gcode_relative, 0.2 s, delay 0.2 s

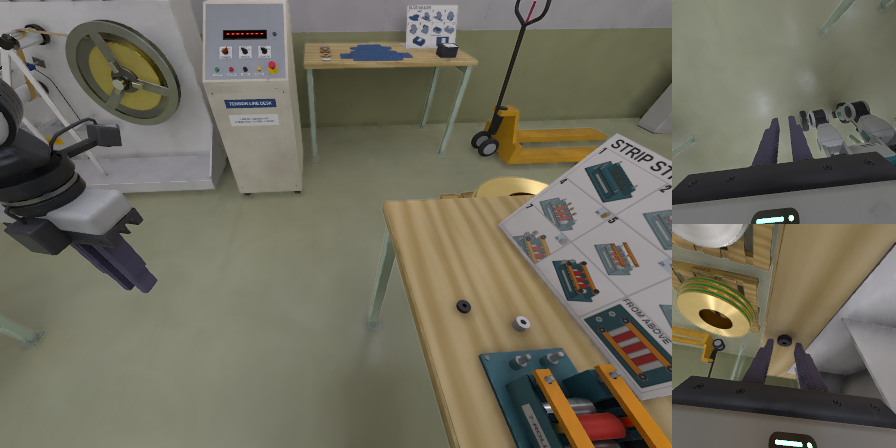R 501 -688 25, 65 20 -73, -30 96 0, 39. L 332 328 178, 0 0 -100, -7 -100 0, 18. Base. Camera 151 8 518, 70 7 -72, 10 -100 0

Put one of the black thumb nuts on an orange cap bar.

T1 G91 G1 X0.1 Y0.1 Z-1.4
